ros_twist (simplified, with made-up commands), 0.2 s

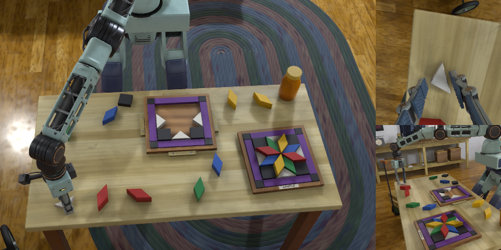R 685 -256 33, 1 -1 -100, -91 -41 -1, 44. Base. Camera 1348 -12 1334, -57 9 -81, 10 99 4

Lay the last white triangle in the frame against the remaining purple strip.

twist: {linear: {x: 0.000, y: 0.000, z: 0.000}, angular: {x: 0.00, y: 0.00, z: 0.00}}
gripper: {position: 0.026}
cmd_vel: {linear: {x: 0.000, y: 0.000}, angular: {z: 0.00}}
